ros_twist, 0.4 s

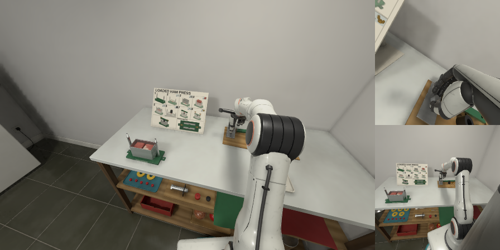R 763 -202 44, 0 0 -100, 93 -38 0, 23, tips 22 44 177, 33 88 178, 9 88 178, -14 57 94, -31 56 84. Base. Camera 30 151 625, 81 -4 -59, -5 -100 0

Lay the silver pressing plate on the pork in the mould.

twist: {linear: {x: 0.000, y: 0.000, z: -0.005}, angular: {x: 0.00, y: 0.00, z: 0.00}}
gripper: {position: 0.012}
thumb: {thumb_x: -0.001, thumb_y: 0.001, thumb_z: 0.000}
index: {index_x: 0.000, index_y: -0.017, index_z: 0.000}
middle: {middle_x: 0.000, middle_y: -0.016, middle_z: 0.000}
ring: {ring_x: 0.000, ring_y: 0.000, ring_z: 0.000}
little: {little_x: 0.000, little_y: 0.000, little_z: 0.000}
cmd_vel: {linear: {x: 0.000, y: 0.000}, angular: {z: 0.000}}
